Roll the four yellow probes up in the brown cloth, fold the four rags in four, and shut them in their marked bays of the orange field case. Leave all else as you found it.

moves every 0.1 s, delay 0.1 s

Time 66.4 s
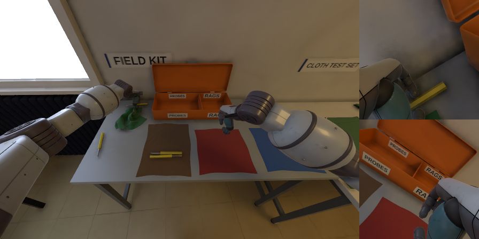C545 R553620356501600500499500600010t524536633i526579635m509554592e645595266 L419656444500600500508500400014t524466633i526418635m508445593e386584309 E500545

Li501505500
Li501505500
L500501500t500499500i500504500
Lt500499500i500504500
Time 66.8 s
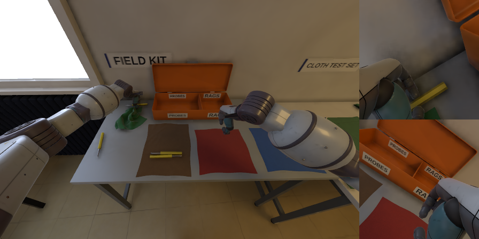C545 R553620356501600500499500600010t524536633i526579635m509554592e645595266 L419657444500600500508500400006t524461633i527424635m508445593e386584309 E500545

Lt500497500i500504500
Lt500501500i500499500
Lt500498499i500502499m500500498
Lt500496499i500503499m501501496
hold
L500501500m500500496
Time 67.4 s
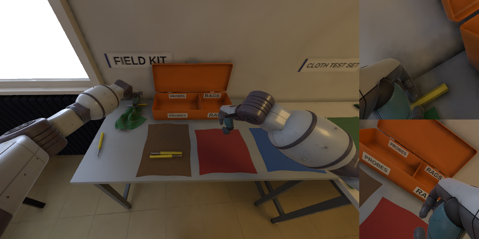C545 R553620356501600500499500600010t524536633i526579635m509554592e645595266 L419657444500600500508500400003t524460633i527428635m508446591e386584309 E500545

Li501503499m500500496
Lm500500496
Lm500500496
hold
